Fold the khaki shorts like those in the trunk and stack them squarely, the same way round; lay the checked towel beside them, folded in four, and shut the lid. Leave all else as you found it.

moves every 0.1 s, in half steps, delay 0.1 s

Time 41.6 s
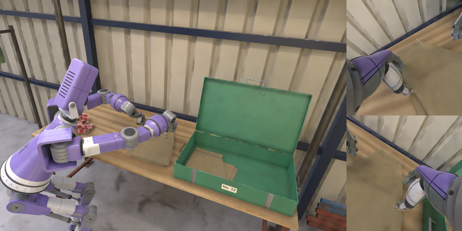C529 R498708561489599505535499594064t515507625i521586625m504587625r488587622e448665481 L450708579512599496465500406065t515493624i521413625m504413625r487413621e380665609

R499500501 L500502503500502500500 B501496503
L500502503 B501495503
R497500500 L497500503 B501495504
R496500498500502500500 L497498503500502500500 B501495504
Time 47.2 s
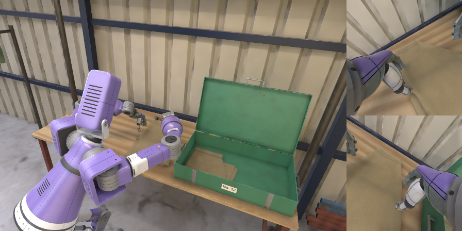C529 R498708560489599505536499593064t515507625i521586625m504587625r488587622e501660459 L450708578511599496464500407065t515493624i521413625m504413625r487413621e360665562

R494500502500506500500 L495500510500504500500 B504482512
R492500501500506500500 L495500510500504500500 B504482512
R492500501500504500500 L495500510500506500500 B504483512
R492500503500504500500 L495500510500506500500 B504483513
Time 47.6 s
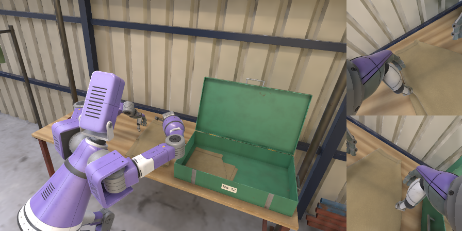C529 R499708559489599505536499593064t515507625i521586625m504587625r488587622e506659459 L451708578511599495464500407065t515493624i521413625m504413625r487413621e360665556

R492500503500506500500 L497500510500504500500 B504483512
R492500501 L497500509500504500500 B504483512
R494500500500504500500 L497500509500504500500 B504483512
R494500502500506500500 L497500509500506500500 B504482512
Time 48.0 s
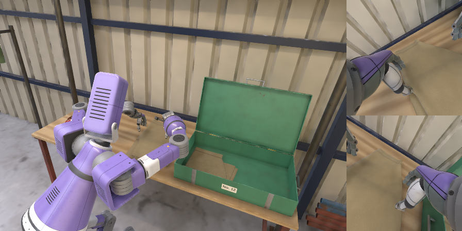C529 R499708559489599505535499594064t515507625i521586625m504587625r488587622e512659460 L451708578511599495464500407065t515493624i521413625m504413625r487413621e361665548

R492500502500506500500 L497500511 B503482512
R494500502500504500500 L497500509500504500500 B503483512
R492500502500504500500 L496500509500506500500 B504484512
R492500502500506500500 L495502512500506500500 B504483512
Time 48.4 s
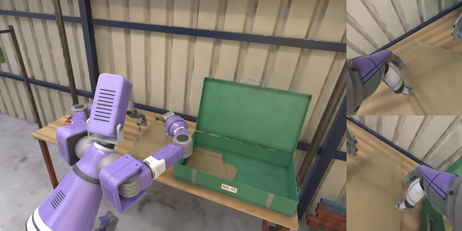C529 R499708559489599505536499593064t515507625i521586625m504587625r488587622e516658461 L451708577511599495464500407065t515493624i521413625m504413625r487413621e362665544

R494500502 L497502511500504500500 B504483512
R494500500500504500500 L498498507500504500500 B504483512
R492500502500504500500 L496498509500504500500 B504483512
R494500501500506500500 L496500509500504500500 B503484511
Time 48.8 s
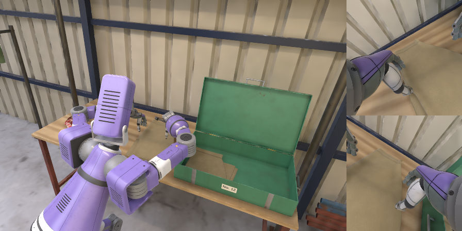C529 R499708559489599505535499594064t515507625i521586625m504587625r488587622e521658462 L451708578511599495464499407065t515493624i521413625m504413625r487413621e364665537

R494498501e495492505 L496500509500506500500 B503485511
R492500502500504500500e495490503 L496500509 B504485511
R494502501500504500500 L496500509500504500500 B504484511
R495500503500504500500 L498500511500504500500 B504484511
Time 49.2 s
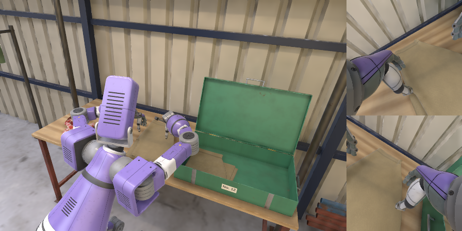C529 R499708559489599505536499593064t515507625i521586625m504587625r488587622e523657463 L451708578511599495464499407065t515493624i521413625m504413625r487413621e365666533

R494498501500504500500 L498498509502504500500 B503485511
R492500501500504500500 L496500509502504500500 B503485510
R494500501500504500500 L495502509500504498500 B503485510
R496500501500506500500 L499500508500504500500 B503485510
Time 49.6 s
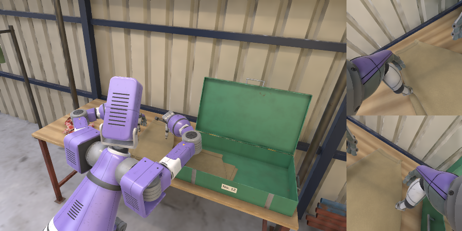C529 R499708559489599505535499594064t515507625i521586625m504587625r488587622e527656464 L451708578511599496464500407065t515493624i521413625m504413625r487413621e367666528

R496500501 L497500509500504500500 B503486510
R494500501500504500500 L495500507500504500500 B503486510
R494500503500504500500 L495500509500504500500 B504486510
R494500501500504500500 L499500508500504500500 B504486510
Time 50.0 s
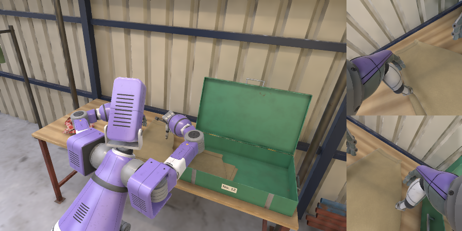C529 R499708559489599505536499593064t515507625i521586625m504587625r488587622e530656466 L451708577511599496464500407065t515493624i521413625m504413625r487413621e369666523

R494500501500504500500 L499500508500504500500 B503487510
R492500501500504500500 L497500506500504500500 B502487509
R494500501500504500500 L497500506500504500500 B503487509
R496500500500504500500 L497500506e500492500 B503487509
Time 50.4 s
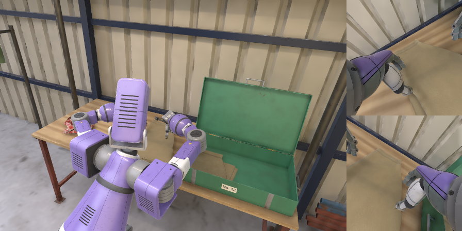C529 R499708559489599505536499593064t515507625i521586625m504587625r488587622e533656467 L451708577511599496464500407065t515493624i521413625m504413625r487413621e371666519

R496502502 L499502508500504500500 B503487509
R496500502500504500500 L497498508 B503488508
R494500501 L497500506500504500500 B502489508
R494500500500502500500 L496500506 B502489508
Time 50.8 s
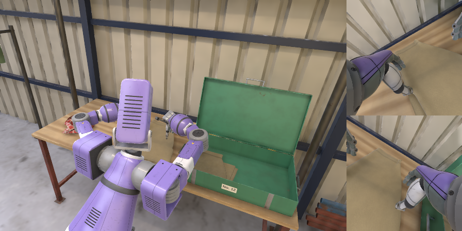C529 R499708559489599505536499593064t515507625i521586625m504587625r488587622e536656468 L451708577511599496464500407065t515493624i521413625m504413625r487413621e374665516

R494500500500502500500 L496500506500502500500 B503488508
R496500500500504500500 L498500506500504500500 B503488508
R498500502500504500500 L500502506 B502489508
R496500500 L496500506500502500500 B502490507
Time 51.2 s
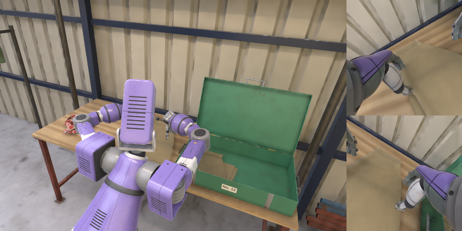C529 R500708559489599505536500593064t515507625i521586625m504587625r488587622e538656470 L452708577511599496464500407065t515493624i521413625m504413625r487413621e377665511

R496500500500502500500 L496500504500502500500 B502491507
R496500502500504500500 L498500506500504500500 B502491507
R496500502 L498500506 B502491506
R496500500500502500500 L498500504500502500500 B502491506
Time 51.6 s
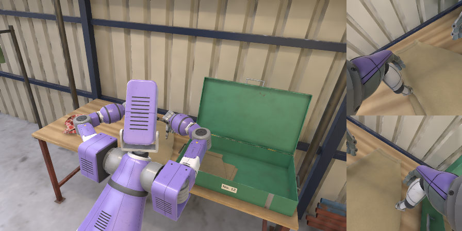C529 R499708559489599505536499593064t515507625i521586625m504587625r488587622e540656471 L451708577511599496464500407065t515493624i521413625m504413625r487413621e379665509

R496500500500502500500 L500500504500502500500 B502491506
R496500500500502500500 L498500504500502500500 B502492506
R498500500500502500500 L498500504500502500500 B502492505
R498500500500502500500 L498500506500502500500 B502493505
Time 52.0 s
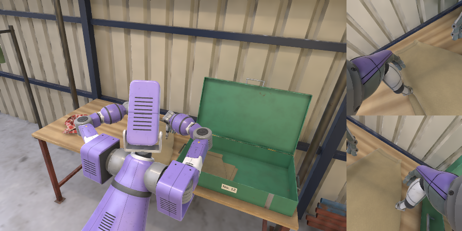C529 R499708559488599505536499593064t515507625i521586625m504587625r488587622e541656472 L451708577511599496464500407065t515493624i521413625m504413625r487413621e380665507

R498500502500502500500 L500500504500502500500 B501493505
R498500502500502500500 L498500504500502500500 B501493505
R496500500500502500500 B501494504
R498500500500502500500 L500500504500502500500 B501494504
